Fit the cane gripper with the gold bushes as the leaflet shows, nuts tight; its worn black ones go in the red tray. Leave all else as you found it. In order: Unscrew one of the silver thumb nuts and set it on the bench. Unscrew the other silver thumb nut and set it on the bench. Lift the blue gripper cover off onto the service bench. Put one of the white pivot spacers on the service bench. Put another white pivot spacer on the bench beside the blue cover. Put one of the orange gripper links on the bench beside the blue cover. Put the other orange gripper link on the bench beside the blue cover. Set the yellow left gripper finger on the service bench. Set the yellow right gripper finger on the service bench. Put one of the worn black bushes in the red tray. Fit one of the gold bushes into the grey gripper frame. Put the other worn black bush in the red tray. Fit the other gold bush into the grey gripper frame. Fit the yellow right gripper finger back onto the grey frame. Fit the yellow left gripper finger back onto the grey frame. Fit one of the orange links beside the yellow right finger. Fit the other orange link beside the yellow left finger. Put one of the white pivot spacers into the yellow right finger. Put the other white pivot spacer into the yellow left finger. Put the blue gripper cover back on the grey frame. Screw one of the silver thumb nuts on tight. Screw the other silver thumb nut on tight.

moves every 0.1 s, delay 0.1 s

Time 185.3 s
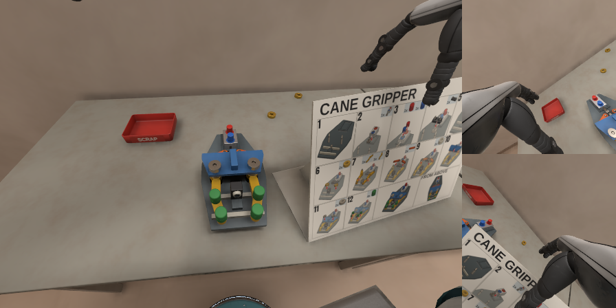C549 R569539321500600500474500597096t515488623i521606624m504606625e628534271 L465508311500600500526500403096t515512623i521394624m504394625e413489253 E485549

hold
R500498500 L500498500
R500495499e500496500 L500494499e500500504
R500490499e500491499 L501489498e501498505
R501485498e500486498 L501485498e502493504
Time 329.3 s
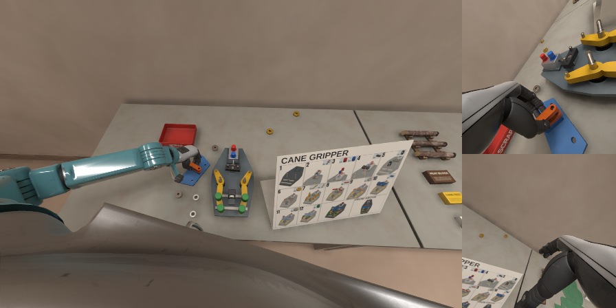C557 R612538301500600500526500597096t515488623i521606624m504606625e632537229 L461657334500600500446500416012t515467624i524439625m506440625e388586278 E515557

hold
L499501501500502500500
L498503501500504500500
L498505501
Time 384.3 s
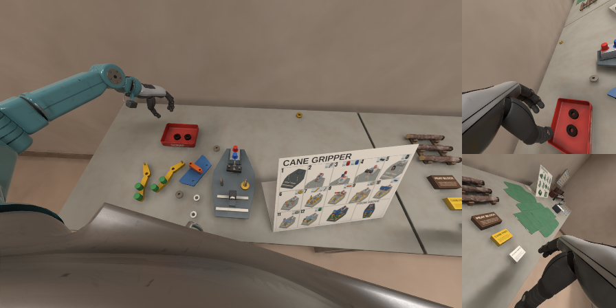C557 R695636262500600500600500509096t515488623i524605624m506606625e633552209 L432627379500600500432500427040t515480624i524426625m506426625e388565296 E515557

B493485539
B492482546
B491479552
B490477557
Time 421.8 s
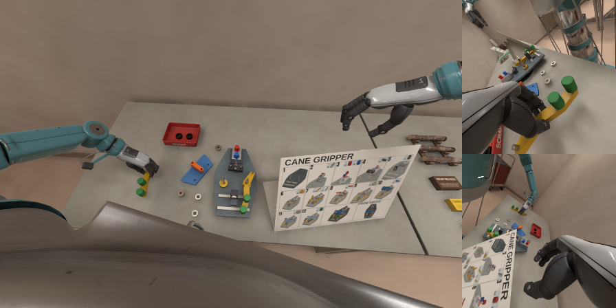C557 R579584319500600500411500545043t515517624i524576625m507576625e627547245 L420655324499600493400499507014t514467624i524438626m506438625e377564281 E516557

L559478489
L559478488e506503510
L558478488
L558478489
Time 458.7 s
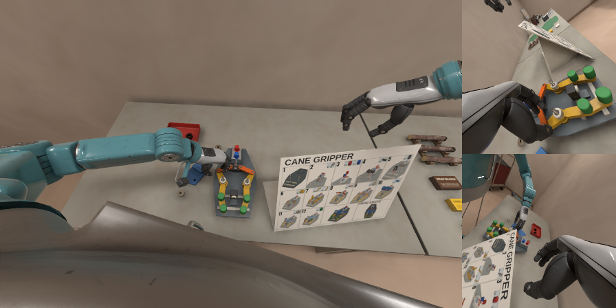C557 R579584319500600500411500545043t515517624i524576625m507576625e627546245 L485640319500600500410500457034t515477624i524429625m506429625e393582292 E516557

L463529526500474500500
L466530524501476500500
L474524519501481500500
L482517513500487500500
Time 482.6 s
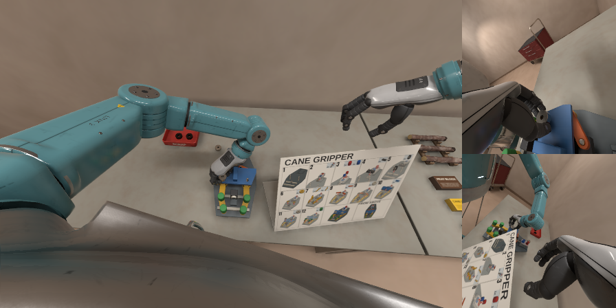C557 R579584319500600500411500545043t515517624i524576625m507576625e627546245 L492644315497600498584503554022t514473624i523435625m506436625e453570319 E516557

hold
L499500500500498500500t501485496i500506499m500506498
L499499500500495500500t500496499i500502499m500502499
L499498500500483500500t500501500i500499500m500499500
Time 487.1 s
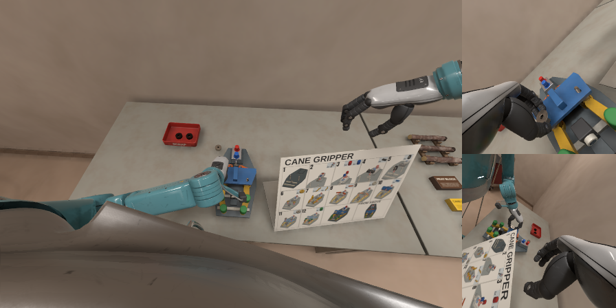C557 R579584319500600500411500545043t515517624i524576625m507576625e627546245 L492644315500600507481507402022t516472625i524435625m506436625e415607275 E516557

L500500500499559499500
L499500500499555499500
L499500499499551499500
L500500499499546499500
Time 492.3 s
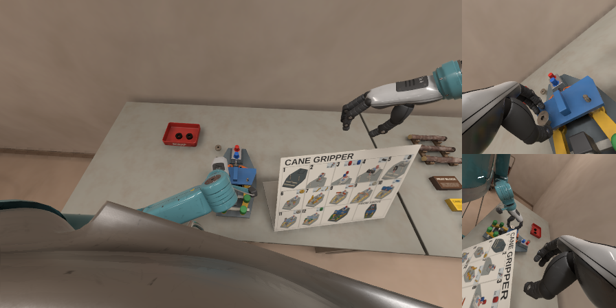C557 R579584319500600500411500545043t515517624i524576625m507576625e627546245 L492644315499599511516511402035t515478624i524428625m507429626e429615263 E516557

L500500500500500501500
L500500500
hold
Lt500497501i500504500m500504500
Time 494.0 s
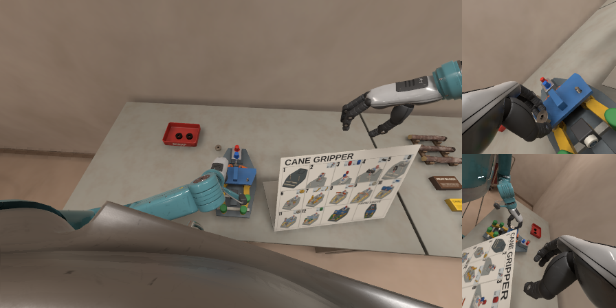C557 R579584319500600500411500545043t515517624i524576625m507576625e627546245 L492644315501599511483511402022t516473624i523435625m506437625e416610268 E516557

L500500500499558500500e453448544
L500500499499553499500
L499500499499547499500
L499500499499543499500
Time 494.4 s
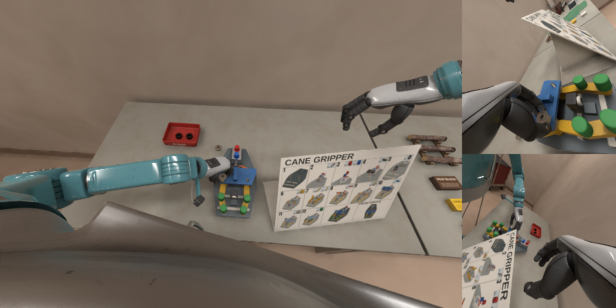C557 R579584319500600500411500545043t515517624i524576625m507576625e627546245 L492644315508599506416510446022t515473624i523435625m506436625e397591285 E516557

L499500500499540500500
L499501501499538500500
L499501501499538500500
L499501501499540500500
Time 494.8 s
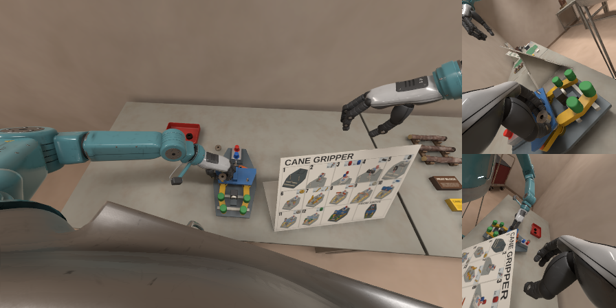C557 R579584319500600500411500545043t515517624i524576625m507576625e627546245 L492644315510599500401510502022t515473624i523435625m506436626e397577300 E516557

L499500500499543500500
L500500500500548500500t500480494i499511497
L500501500500554500500
L500500500500559501500
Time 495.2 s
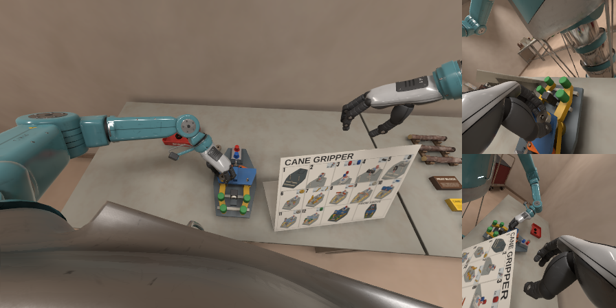C557 R579584319500600500411500545043t515517624i524576625m507576625e627546245 L492644315510599494415511551022t516472624i523435626m506436626e409577308 E516557

L500500500500560501500
L500500500500560501500e563494516
L500500500500559501500
L500500500500559501500
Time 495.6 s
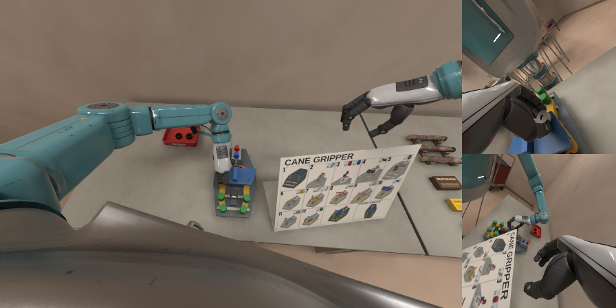C557 R579584319500600500411500545043t515517624i524576625m507576625e627546245 L492644315501599489493511599022t514473624i524436625m506436626e434577316 E516557

L500500499500558500500e545491501
L500500499500551500500
L500500499500540500500
L500500500500526500500e514492502
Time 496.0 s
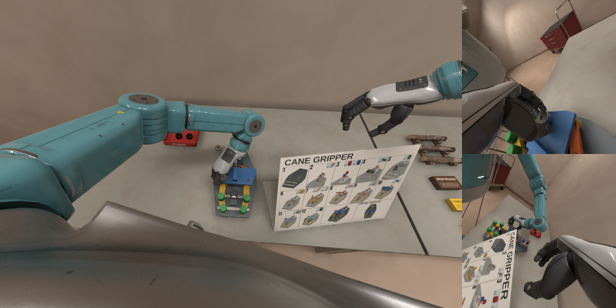C557 R579584319500600500411500545043t515517624i524576625m507576625e627546245 L492645315493599491567511573022t514473624i524436625m506436626e453574317 E516557

L499500500500512500500
hold
hold
L499500500500498500500t502484496i499507498m500508497
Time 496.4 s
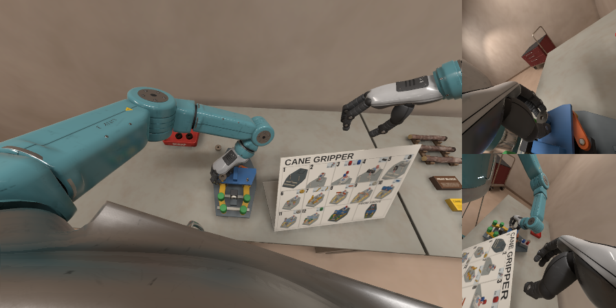C557 R579584318500600500411500545043t515517624i524576625m507576625e627546245 L492644315491599493583511555022t514473624i524436625m506436626e457571318 E516557

L499500500500494500500t500495499i500502499m500503499
L499499500500483500500t500501500i500499500m500499500
L499497501500470500500t500501500i500498500m500499500
L500495501500457500500t501501500i500498500m500498500
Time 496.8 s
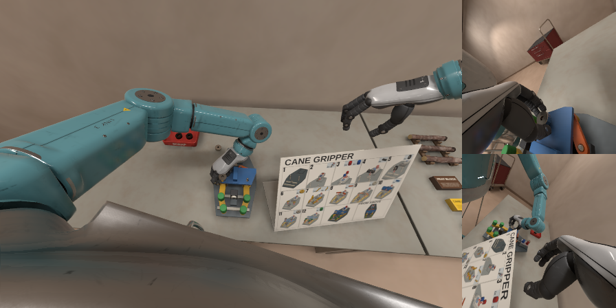C557 R579584319500600500411500545043t515517624i524576625m507576625e627546245 L492644315492599492573511567025t513476625i524435625m506435626e455572318 E516557

L500494500500447500500t501501500i500497500m500498500e462503502
L499495500499442500500t501505499i500494500m500493499e452503500
L499497500499440500500t501504500m500494499e444504495
L499499500499440500500t501501500
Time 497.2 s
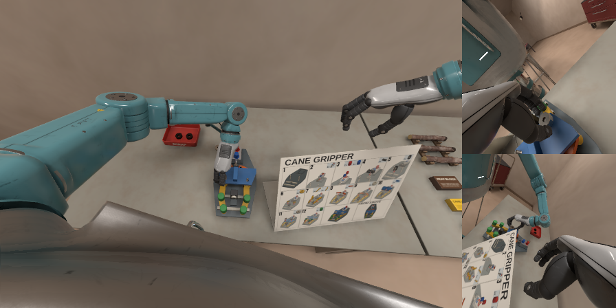C557 R579584319500600500411500545043t515517624i524576625m507576625e627546245 L492642315499599489507511599033t514478624i524430625m506430626e441574318 E516557

L499500500499440499500m500499500
L499500500500440499500e436500479
L499499500500441499500
L499499499500448498500
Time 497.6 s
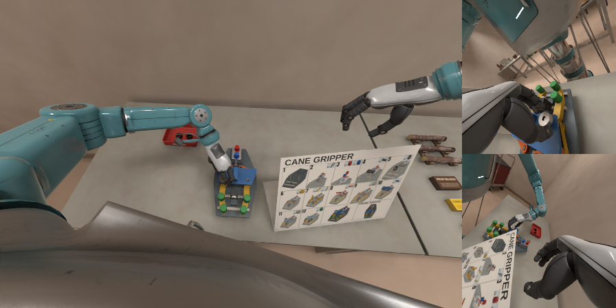C557 R579584319500600500411500545043t515517624i524576625m507576625e627547245 L492642315507599492429510570035t515478624i524428625m506428625e416575312 E516557

L500499499500455498500
L500500499500459499500
L501499498499462498500e478504480
L502498497500464498500e482521470
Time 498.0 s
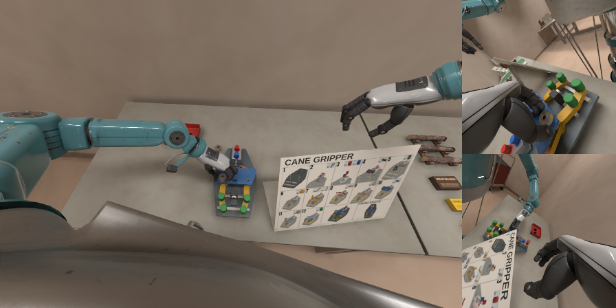C557 R579584319500600500411500545043t515517624i524576625m507576625e627547245 L491643315510599498403510520035t515478624i524428625m506428625e400573304 E516557

L501499497500464499500e487533463
L500500499501461499500
L500500500501458499500
L501499501501454500500
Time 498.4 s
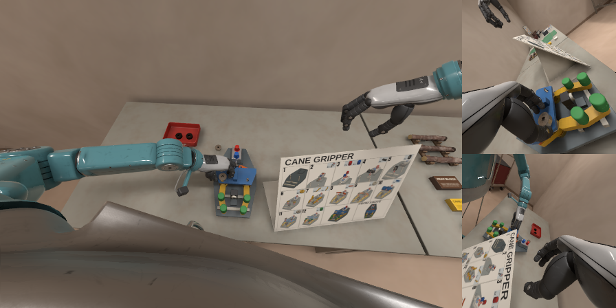C557 R579584318500600500411500545043t515517624i524576625m507576625e627546245 L492642314511599505409512461035t515478624i524428625m506428625e394584290 E516557

L501500501501447500500
L501501501501442500500
L500504500501441500500
L500506499501445501500
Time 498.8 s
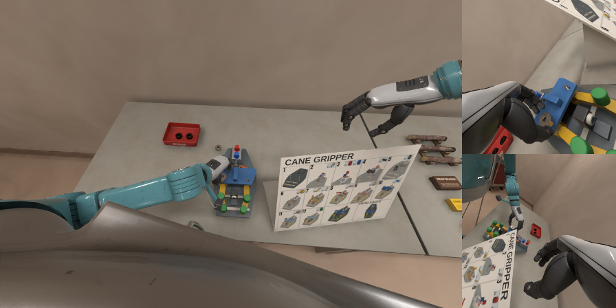C557 R579584319500600500411500545043t515517624i524576625m507576625e627546245 L492642315506599512462513409035t515478624i524428625m506428625e405604272 E516557

L501506498501455501500
L502504499500467501500e546513485
L501502499500482502500
hold
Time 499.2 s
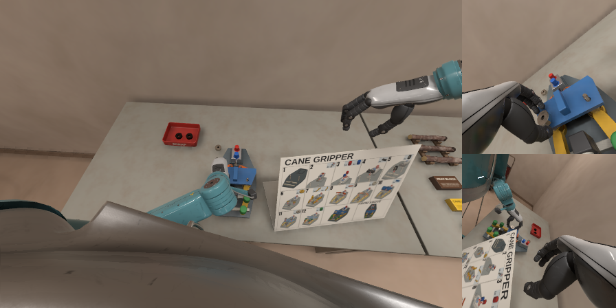C557 R579584319500600500411500545043t515517624i524576625m507576625e627546245 L492644315499599514516514402035t515478624i524428625m506428625e428615259 E516557

L500501499500499501500
hold
Lt500499500i500501500
Lt500495500i500505500m500505500
hold
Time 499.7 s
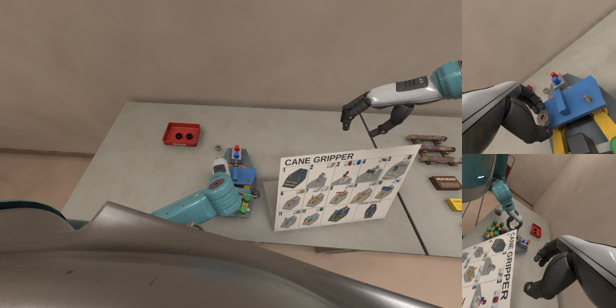C557 R579584319500600500411500545043t515517624i524576625m507576625e627546245 L492644315497599514521514403034t515478624i524429625m506428625e431616259 E516557

Lt500495500i500505500m500505500
Lt500501500i500505500m500505500
Lt500501500i500505500m500505500
Li499500500m500505500
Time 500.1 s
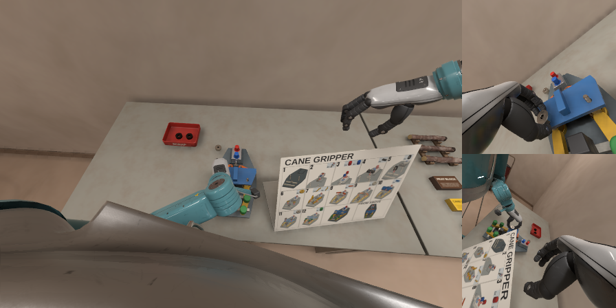C557 R579584319500600500411500545043t515517624i524576625m507576625e627546245 L492644314497599514521514403026t515475625i524434626m506434625e431616259 E516557

Lt501494499i499503499m500501499
Lt502485497i499506498m500504498
Lt502484496i499508498m500505497
hold
L500500500500509500500i499508498m499507498
L500500501500522500500t501486497
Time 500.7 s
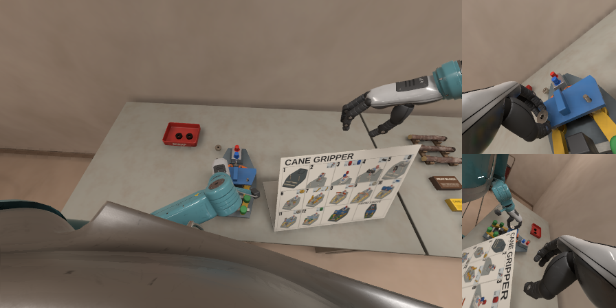C557 R579584319500600500411500545043t515517624i524576625m507576625e627546245 L492644314497599513521514403023t515473624i524435626m507435625e431616259 E516557

L499500501500537499500e450484519
L499500501500549499500t501485496i499509497
L499500500500556500500t501482495m500507497
L500500500500559500500t501480494i498510497m500508496e443448547
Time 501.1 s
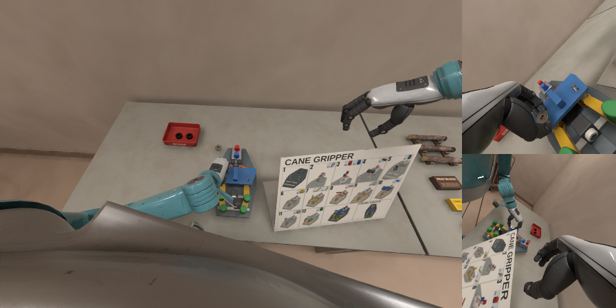C557 R579584319500600500411500545043t515517624i524576625m507576625e627546245 L492644315503599514473514405022t515474624i524436625m506436625e413609266 E516557

L499500500499555499500
L499500500499548499500t503480494
L499500500499544499500
L499500500499539499500
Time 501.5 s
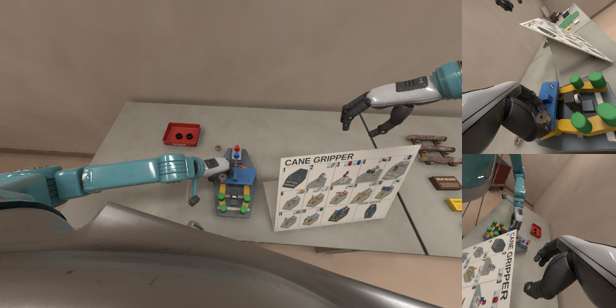C557 R579584319500600500411500545043t515517624i524576625m507576625e627547245 L492645315511599508417513445022t514473624i524435625m506436625e395589285 E516557

L499500501499535500500
L499500501499533500500
L499500501499533500500t502483495
L500500501500537500500t502481495i498512497
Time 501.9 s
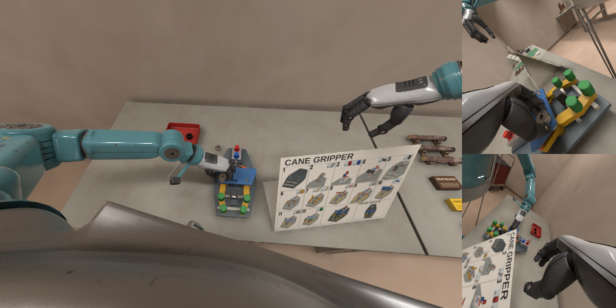C557 R579584319500600500411500545043t515517624i524576625m507576625e627547245 L492645315513599500401513503022t515472624i524435626m506435625e397575300 E516557

L500500500500541500500m500510496
L500500500499546500500
L501500500499553500500t501482494i498512496
L501500500500557500500
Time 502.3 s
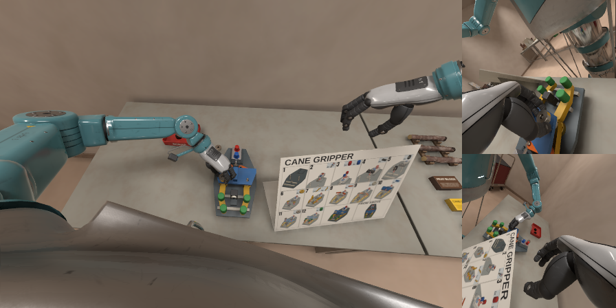C557 R579584319500600500411500545043t515517624i524576625m507576625e627546245 L492645315512599494414513549022t515472624i524435626m506435625e408576308 E516557

L501500500500559500500
L501500500500559500500e566495517
L501500499500559500500
L500500499501559501500
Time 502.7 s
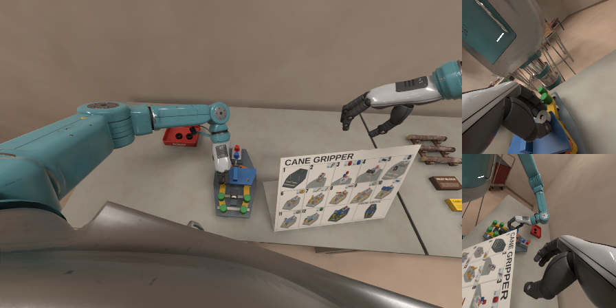C557 R579584319500600500411500545043t515517624i524576625m507576625e627547245 L492645315504599486478514597022t514473624i524436625m506436625e434577316 E516557

L500500499501558501500
L500500499500552501500e538492499
L500500500500541500500
L500500500500528500500t502482495i499509497m500507497
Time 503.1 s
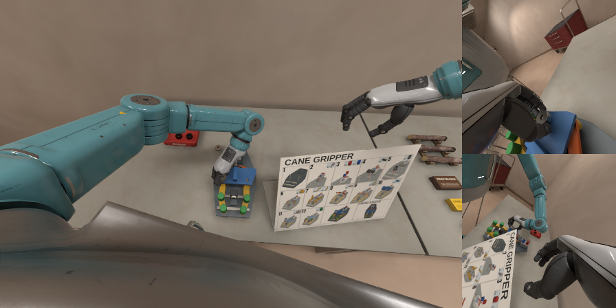C557 R579584319500600500411500545043t515517624i524576625m507576625e627546245 L492645315491599489564514575022t514473624i524436625m506436625e454574317 E516557

L500500500500513500500t501486497i499507498m500506498
Lt502484496i499508498
L499500500500500500500t502482495i498509497m500508497
Lt502480494i498510497
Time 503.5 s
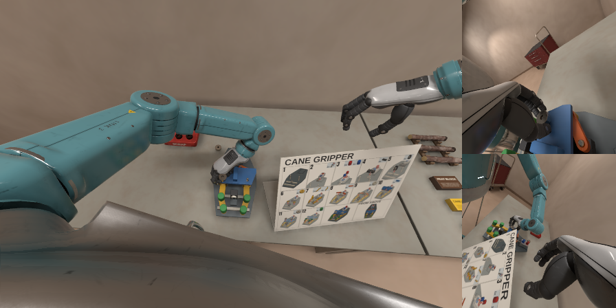C557 R579584319500600500411500545043t515517624i524576625m507576625e627546245 L492644315489599492581514556022t514473624i524436625m506436625e458572317 E516557

hold
Lt502484496i499508498m500507498
L500500500500498500500t501494499i500503499m500503499
L499500500500495500500t500501500i500499500m500499500
L499499500500486500500t500501500i500499500
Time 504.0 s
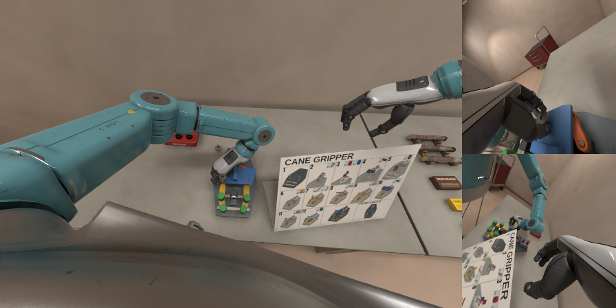C557 R579584319500600500411500545043t515517624i524576625m507576625e627546245 L492644315489599492581514557023t514474624i524436625m506436625e458572317 E516557

L499497501500475500500t500501500i500498500m500498500
L499495501500462500500t501502500i500497500m500498500
L499494500500452500500t501504500i500494500m500494500e466502503
L499496500500447500500t501504500e456502502
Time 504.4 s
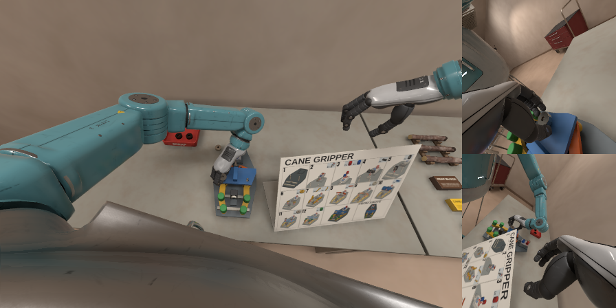C557 R579584318500600500411500545043t515517624i524576625m507576625e627546245 L492643315493599488550514586029t514477624i524433625m506433625e452574317 E516557

L499498500499445500500t501501500e448504498
L499499500499444499500
L499499500500444499500
L499499500500444500500
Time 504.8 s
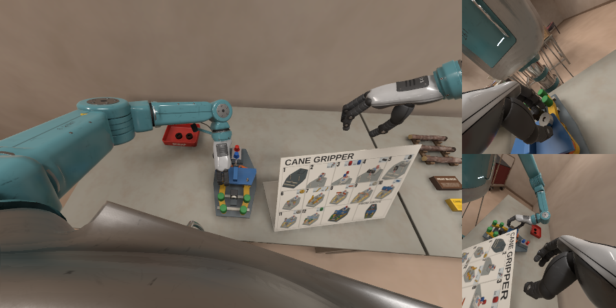C557 R579584318500600500411500545043t515517624i524576625m507576625e627546245 L492642315503599487473514595035t515479624i524429625m506428626e431575316 E516557

L499500499500445499500e441498478
L499500499500446499500
L499501499500447499500
L500500498500453499500
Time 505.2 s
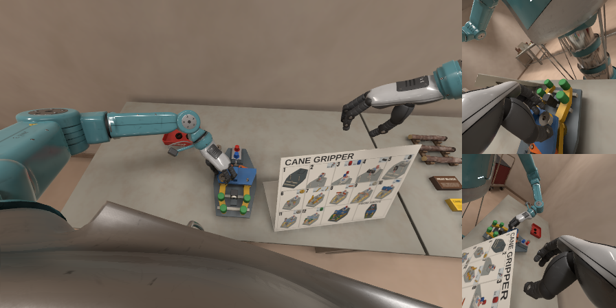C557 R579584318500600500411500545043t515517624i524576625m507576625e627546245 L492642315511599494413512548035t515479624i524429625m506428626e407575308 E516557

L501499497500461499500e475498481
L501498497500466499500e482509478
L501499497500466499500e485523469
L501500498500464499500
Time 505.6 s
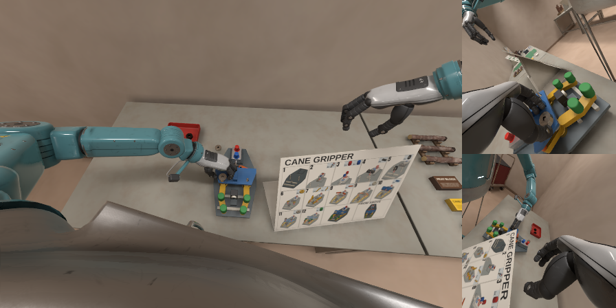C557 R579584319500600500411500545043t515517624i524576625m507576625e627546245 L492642315513599500401513493035t515479624i524429625m506428626e396575299 E516557

L501500499501462499500
L501500500501457500500
L501500500501450500500
L501500501501445500500
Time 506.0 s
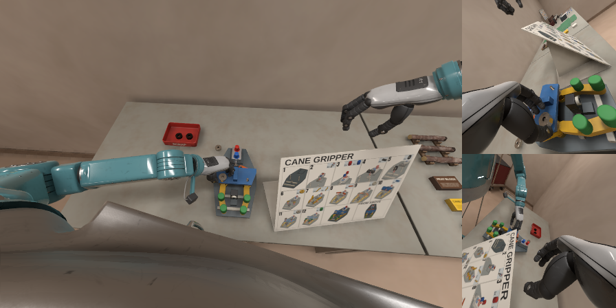C557 R579584319500600500411500545043t515517624i524576625m507576625e627546245 L492642314511599508421513440035t515479624i524429625m506428626e395589285 E516557

L501501500501443500500
L501503500500444501500e564544461
L501505499500446501500
L502505498500454501500
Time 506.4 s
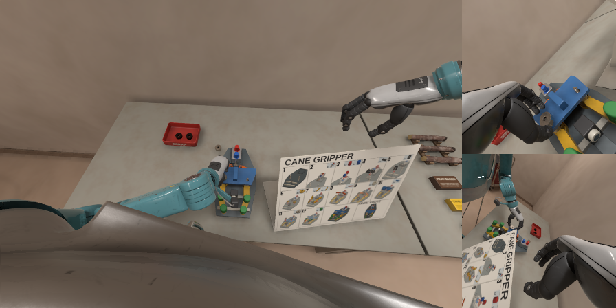C557 R579584319500600500411500545043t515517624i524576625m507576625e627547245 L492643315503599513489514402035t515479624i524429625m506428626e414610266 E516557

L502505498500464502500e551513486
L502503498500477502500e533506495
L502501499500490501500
hold
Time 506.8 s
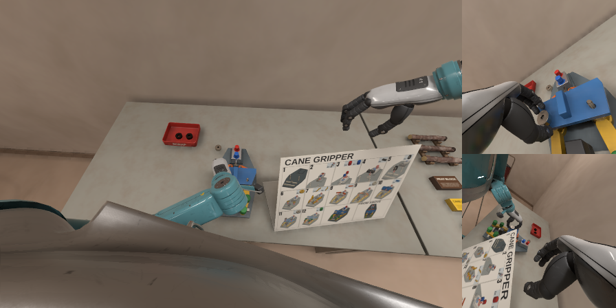C557 R579584319500600500411500545043t515517624i524576625m507576625e627546245 L492644315496599513533514407035t515479624i524429625m506428626e435616259 E516557

hold
Lt500495500i500504500m500504500
Lt500494500i500506500m500506500
Lt500494500
Lt501500500i499506500m500506500
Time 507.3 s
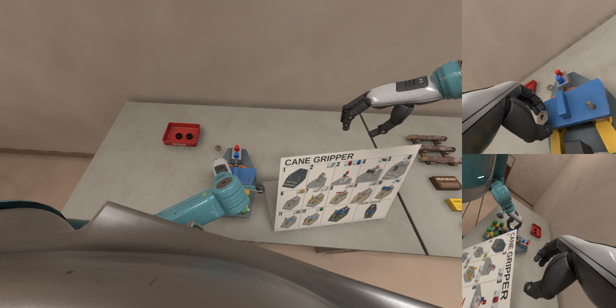C557 R579584319500600500411500545043t515517624i524576625m507576625e627546245 L492645315495599513534514407029t515475625i524432626m506431626e436616259 E516557

Lt500501500i499503500m500506500
Lt500497499i499502499m500501499
Lt501486497i499505498m500504498
Lt502477493i499509497m500508496
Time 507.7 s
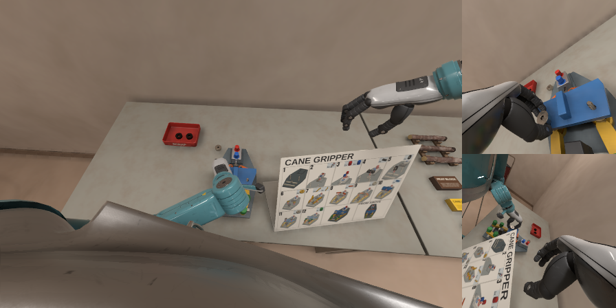C557 R579584319500600500411500545043t515517624i524576625m507576625e627546245 L492644315495599513534514407026t515476625i524435626m506436626e436616259 E516557

L499500500500503500500t503473491i499512496m500511495
L499500501500515500500t503475492
L499500501500529500500i498513496m499511495
L499500501500544500500e441482520
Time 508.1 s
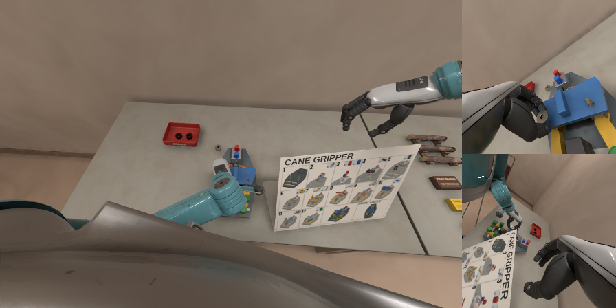C557 R579584319500600500411500545043t515517624i524576625m507576625e627546245 L492645315496599513525514404022t515473624i525436625m507436625e432616260 E516557

L499500501500554500500
L499500501500559499500
L499500500500560499500e440449546
L499500500499556499500
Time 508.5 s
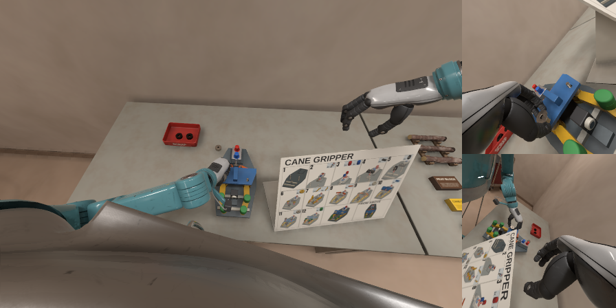C557 R579584319500600500411500545043t515517624i524576625m507576625e628547245 L492645315505599512455513412022t515473624i524436625m505436625e407605271 E516557

L499500500499551499500
L499500500499544499500
L500500500499537499500
L500500500499532499500
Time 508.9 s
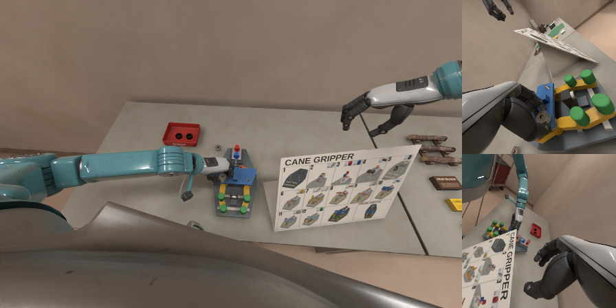C557 R579584318500600500411500545043t515517624i524576625m507576625e627546245 L492645314512599505407513465021t515472624i524436625m505436625e394584290 E516557

L499500501500531499500
L499500501500532500500
L500500501500533500500
L500500500499534500500
